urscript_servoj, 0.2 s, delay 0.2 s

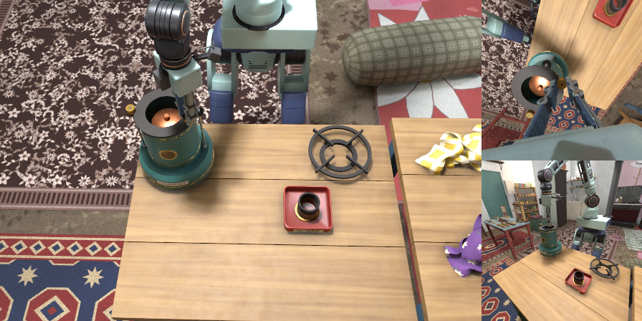R joints 56 16 38 114 -13 54 -138, 413 -163 301, 0 -1 -100, 79 61 -1, 22. Torso joints 388. Base. Camera 1042 11 1134, -51 -4 -86, -4 100 -3
servoj([0.9804, 0.2861, 0.6713, 1.9872, -0.2295, 0.9399, -2.4162])
rq_move(215)
set_torso([0.388])
set_base([0.000, 0.000, 0.0000])

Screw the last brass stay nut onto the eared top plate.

servoj([1.1725, 0.1926, 0.8349, 2.1037, -0.1894, 0.9194, -2.9692])
rq_move(254)
